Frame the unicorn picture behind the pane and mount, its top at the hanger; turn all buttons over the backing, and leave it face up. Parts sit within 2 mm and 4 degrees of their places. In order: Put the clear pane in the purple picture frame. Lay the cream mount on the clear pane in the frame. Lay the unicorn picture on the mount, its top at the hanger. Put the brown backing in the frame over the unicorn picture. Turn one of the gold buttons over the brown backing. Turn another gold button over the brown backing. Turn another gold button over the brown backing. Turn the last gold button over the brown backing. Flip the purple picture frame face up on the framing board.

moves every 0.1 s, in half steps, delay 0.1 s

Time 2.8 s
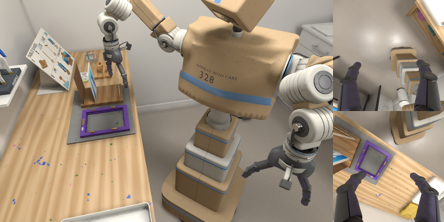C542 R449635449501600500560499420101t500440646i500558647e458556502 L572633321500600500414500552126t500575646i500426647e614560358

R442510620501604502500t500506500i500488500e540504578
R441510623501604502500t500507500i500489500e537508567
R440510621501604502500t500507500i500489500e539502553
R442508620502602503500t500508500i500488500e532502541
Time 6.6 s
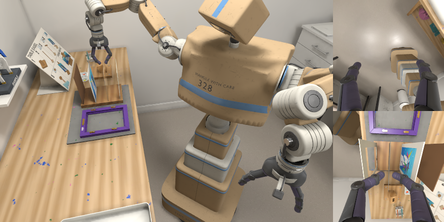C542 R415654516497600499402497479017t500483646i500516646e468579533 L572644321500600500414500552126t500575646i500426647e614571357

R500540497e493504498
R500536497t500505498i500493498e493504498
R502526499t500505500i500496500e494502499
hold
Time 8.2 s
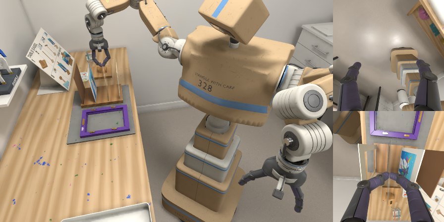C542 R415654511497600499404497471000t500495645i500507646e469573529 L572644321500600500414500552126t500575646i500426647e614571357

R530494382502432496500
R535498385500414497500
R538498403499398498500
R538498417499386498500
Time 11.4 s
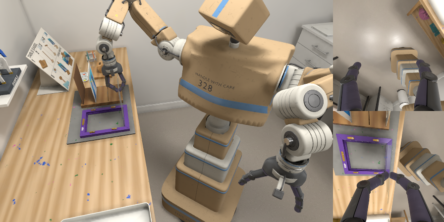C542 R442662465510599503596489524000t500493646i500509646e459569511 L572644321500600500414500552126t500575646i500426647e614571357

R448504486504500482500t500499499i500501499
R442506485503500490500t500493500i500505500
R439514485500500500500t500486500i500513500
R437524485496500505500t500491501i500508501
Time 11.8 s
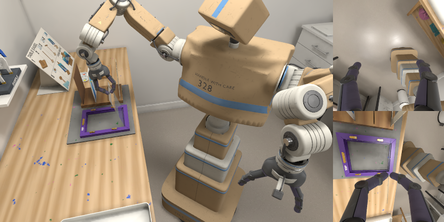C542 R430664462522597505595477523006t500489645i500512646e453570498 L572644321500600500414500552126t500575646i500426647e614571357

R435534486495500506500t500490501i500509501
R438542486492502503500t500494501i500506501
R438552486491502502500t500494500i500506500
R442556488490502500500t500495500i500505500
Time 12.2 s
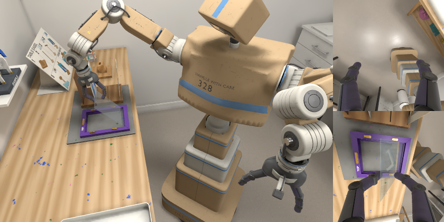C542 R417672459521598502595480524029t500477646i500522647e447576490 L572644321500600500414500552126t500575646i500426647e614571357

R447562489490502500500t500495500i500505500
R456564490490502500500t500495500i500505500
R470564492490500500500t500496500i500505500
R478564497490502500500t500495500i500505500
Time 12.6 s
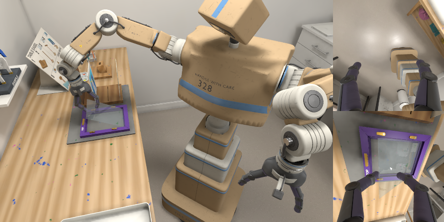C542 R406686457522597496595479524041t500471646i500528647e440588483 L572644321500600500414500552126t500575646i500426647e614571357

R486558498490502500500t500495500i500505500
R494552499491502502500t500494500i500505500
R500540500t500494500i500505500
R503528500496500501500t500496499
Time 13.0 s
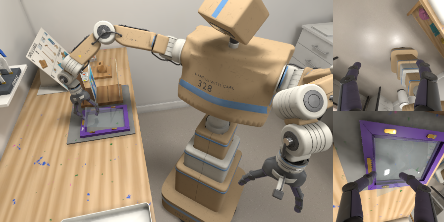C542 R403698456523597490595480525053t500464646i500533647e437598483 L572644321500600500414500552126t500575646i500426647e615571357

R496514498496500501500
R489500495496500505500
R488490497
R493484498498502504500t500502501
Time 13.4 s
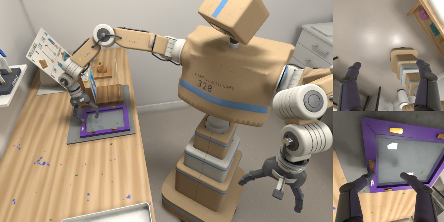C542 R401701455521597488595482525058t500461645i500536647e436602483 L572644321500600500414500552126t500575646i500426647e614571357

R497486500500502503500
hold
Rt500501500
R504496502
R504494502t500506500i500494500
R509486506501510502500t500512500i500488500
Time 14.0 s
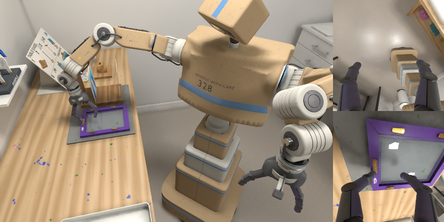C542 R400700455520597488596484525056t500463646i500536647e436601483 L572644321500600500414500552126t500575646i500426647e614571357

R514474509505524504500t500512500i500488500
R523454518512550506500t500513500i500488500
R532434526516572508500t500503499i500496499
R539418533520588510500t500511496i500484495
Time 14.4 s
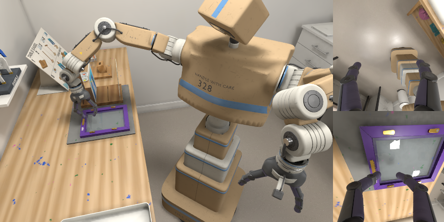C542 R402695457515598488599485506032t500476646i500524647e437596489 L572644321500600500414500552126t500575646i500426647e614571357

R544410537523600511500t500505500i500495500
R545406541522608509500t500503501
R545406541516610505500t500497501i500502501e534452537
R542408541510608500500t500509497i500486495e542438524
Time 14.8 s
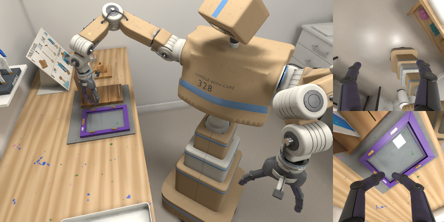C542 R409678464502600496581496441016t500483645i500516646e443588505 L572644321500600500414500552126t500575646i500426647e614571357

R541406542504610499500t500501500i500500501e553428521
R541412549502612499500i500502501e559432526
R541426559500610497500i500507503e561442529
R538444576500612497500e561462542
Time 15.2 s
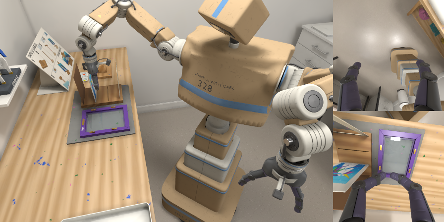C542 R417660472499600499518500402011t500485645i500513646e454575512 L572644321500600500414500552126t500575646i500426647e614571357

R535464591500610497500e553486555
R533480610502610499500e562492561
R533494620500604500500e566498563
R534504624498598501500e569508566
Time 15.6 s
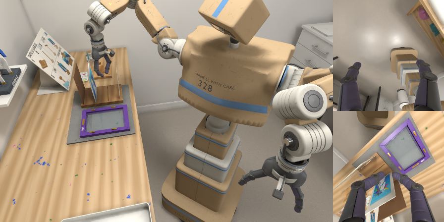C542 R424653490499600499443499418016t500483646i500516647e467571524 L572644321500600500414500552126t500575646i500426647e614571357

R534508617498584504500
R528510599500568503500
R520506572500548503500
R511502542501526502500
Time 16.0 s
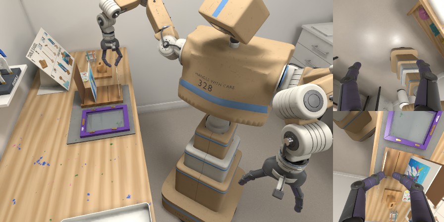C542 R430655514497600498406497466016t500483646i500516647e481574537 L572644321500600500414500552126t500575646i500426647e614571357

R506498518501512502500
hold
hold
hold
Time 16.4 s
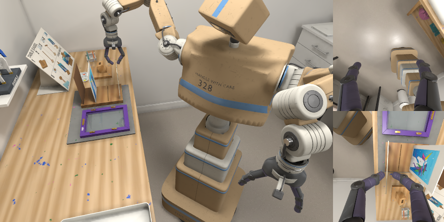C542 R431655519496600499402496478016t500483646i500516647e484575539 L572644321500600500414500552126t500575646i500426647e614571357

R505510506500504500500
R508524511502508499500i500499500
R507534510t500504499i500493498
R502534503501502502500t500504500i500495500
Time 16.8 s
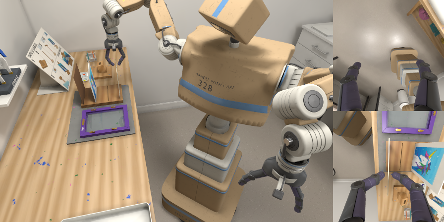C542 R432659520496600500402496482016t500483646i500516647e484576540 L572644321500600500414500552126t500575646i500426647e614571357

R502522499t500504500i500495500
Rt500503501i500497501
Rt500504500i500496500
Rt500504500i500495500
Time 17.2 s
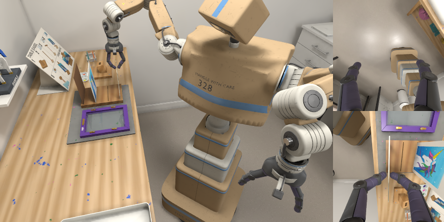C542 R432663520496600500402496482006t500488646i500510647e483578542 L572644321500600500414500552126t500575646i500426647e614571357

Rt500505500i500495500
R504496502t500504500i500495500
R504486502t500501500i500497499
R504476502t500510495i500483491
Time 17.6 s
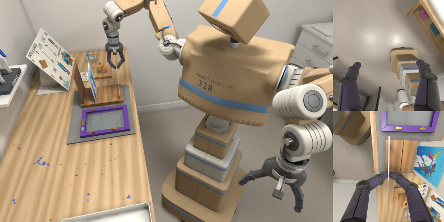C542 R432663520496600500402496482000t500492646i500508648e483578542 L572644321500600500414500552126t500575646i500426647e614571357

R504464502t500518489i500470481
R506458495500496500500t500524485i500465475
R507460472499472498500i500466476
R508472447500442497500i500466476
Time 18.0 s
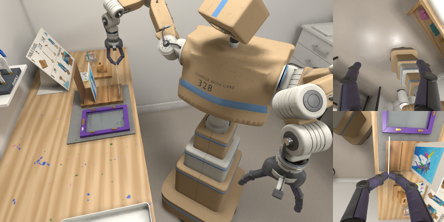C542 R432656520495600500402496479000t500494645i500506646e485575540 L572644321500600500414500552126t500575646i500426647e614571357

R504486428502412496500
R502496419503390498500
R504500418503382498500
R505500419500382497500
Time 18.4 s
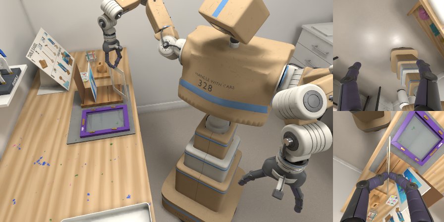C542 R433654505498600500435499424000t500494645i500506646e480571535 L572644321500600500414500552126t500575646i500426647e614571357

R504500415500380497500
R503502413499380498500e449502461
R504504415500382500500e449504458
R505504412500380500500
